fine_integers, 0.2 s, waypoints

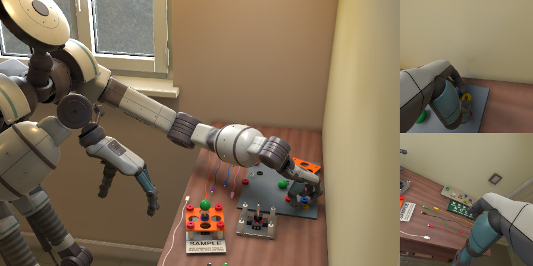R 618 -331 319, 0 0 -100, 100 0 0, 119, tips 21 -14 152, 30 130 154, 6 130 155. L 945 267 14, 7 -5 -100, -60 -80 0, 6, tips 24 -38 133, 27 -74 136, 9 -54 83. Base. Camera 1216 -1279 1059, -35 82 -45, 92 40 1
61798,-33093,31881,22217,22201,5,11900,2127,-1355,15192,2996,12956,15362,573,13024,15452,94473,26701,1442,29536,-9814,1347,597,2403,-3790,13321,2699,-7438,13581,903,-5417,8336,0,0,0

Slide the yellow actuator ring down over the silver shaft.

61804,-33090,31903,22220,22202,2,11900,2125,-1353,15192,2996,12955,15362,572,13023,15453,94472,26700,1843,29534,-9815,1342,0,2418,-4217,13173,2762,-7048,13410,902,-5463,8168,1,12,0
